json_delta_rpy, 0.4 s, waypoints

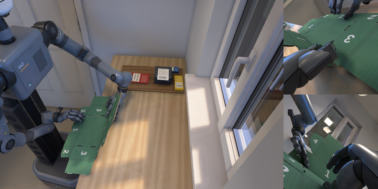R 277 8 836, 91 4 -41, 41 1 91, 30, tips 17 29 121, 26 76 124, 6 76 124, -15 76 121. L 460 155 819, 1 6 -100, 21 98 6, 45, tips 62 -91 68, 34 -146 91, 6 -158 94, -22 -144 97. Base. Camera 818 -642 1896, -16 65 -74, 97 24 0

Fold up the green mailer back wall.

{"right": {"position": {"x": -8.3, "y": -16.1, "z": -6.9}, "rotation": {"roll": -0.6, "pitch": 0.3, "yaw": 0.5}, "grip": 0.35, "thumb": {"thumb_x": -0.2, "thumb_y": -7.5, "thumb_z": 2.4}, "index": {"index_x": 0.0, "index_y": -4.0, "index_z": 0.0}, "middle": {"middle_x": 0.0, "middle_y": -5.0, "middle_z": 0.0}, "ring": {"ring_x": 0.0, "ring_y": -4.0, "ring_z": 0.0}}, "left": {"position": {"x": -1.3, "y": 2.2, "z": -7.0}, "rotation": {"roll": 1.7, "pitch": -0.6, "yaw": 0.0}, "grip": 0.45, "thumb": {"thumb_x": -0.9, "thumb_y": 0.4, "thumb_z": -0.4}, "index": {"index_x": -1.0, "index_y": 6.0, "index_z": 7.0}, "middle": {"middle_x": 0.0, "middle_y": -3.3, "middle_z": -5.4}, "ring": {"ring_x": 0.0, "ring_y": 0.2, "ring_z": 0.2}}}
